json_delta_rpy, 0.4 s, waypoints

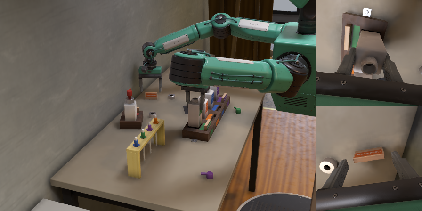R 777 -66 55, 0 0 -100, 94 34 0, 84. L 442 186 133, 1 0 -100, 100 8 1, 49. Base. Camera -104 1645 867, 40 -81 -43, -90 -43 -3

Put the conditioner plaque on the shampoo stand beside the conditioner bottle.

{"right": {"position": {"x": -0.6, "y": -0.8, "z": -24.9}, "rotation": {"roll": 0.0, "pitch": 0.1, "yaw": -0.5}, "grip": 0.40}, "left": {"position": {"x": -0.3, "y": 0.3, "z": -16.9}, "grip": 0.35}, "base": {"forward": 0.0, "left": -0.1, "turn_left": 0.0}}
